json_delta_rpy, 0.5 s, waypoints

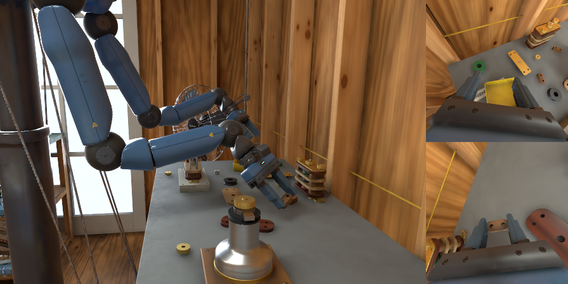R 605 -230 921, 61 -34 -72, -76 -51 -40, 43. L 652 281 997, 58 -43 -69, -61 -79 -2, 70. Base. Camera 312 -972 1227, 13 97 -20, 99 -14 0

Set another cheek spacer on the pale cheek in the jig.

{"right": {"position": {"x": -37.0, "y": 33.2, "z": 9.9}, "rotation": {"roll": 28.9, "pitch": -2.4, "yaw": -22.7}, "grip": 0.35}, "left": {"position": {"x": 0.2, "y": 0.0, "z": -0.2}}, "base": {"forward": -0.1, "left": 0.0, "turn_left": 0.0}}
